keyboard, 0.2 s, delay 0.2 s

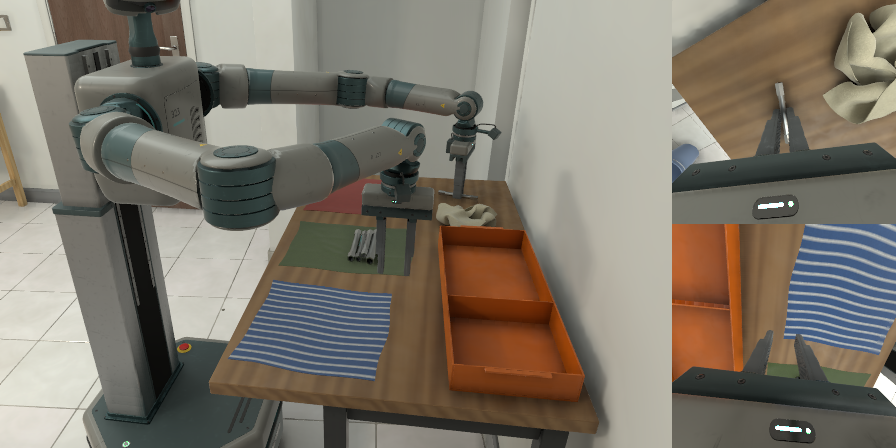R 111 538 880, 0 100 0, -98 0 18, 40. L 356 610 1410, 0 100 0, -41 0 -91, 12. Base. Camera 625, 0 45 89, 100 1 0

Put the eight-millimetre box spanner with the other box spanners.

L> a15 r26 s9 e4 x12
